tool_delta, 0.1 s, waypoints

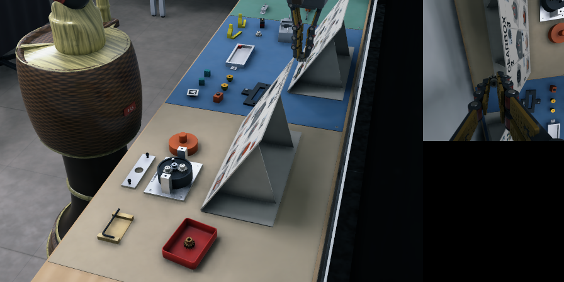R 224 592 1178, 1 100 0, -91 0 41, 13. Base. Camera 933, -1 60 80, 100 2 0

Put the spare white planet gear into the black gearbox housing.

R552535494499501503497 B500500500
